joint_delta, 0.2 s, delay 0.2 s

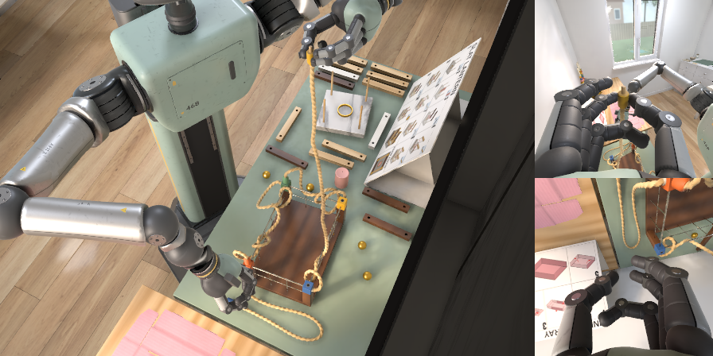R joints 116 55 -113 118 -56 2 40, 559 -191 233, 34 30 -89, -43 89 13, 15, tips 0 -17 145, 23 19 147, 0 16 146, -23 -21 97. L joints 153 66 -114 114 -2 40 -149, 435 78 717, 17 -98 -11, -98 -16 -15, 11, tips 0 14 144, 23 -25 146, 0 -14 147, -23 22 97. Torso joints 720. Base. Camera 990 -337 1442, -46 25 -85, 56 83 -6

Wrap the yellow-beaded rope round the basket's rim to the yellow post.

R500500500500500500500501t500500500i500500500m500500500r500500501 L500500500500500500500489t500494498i500500500m500508497r500500501 B500500500
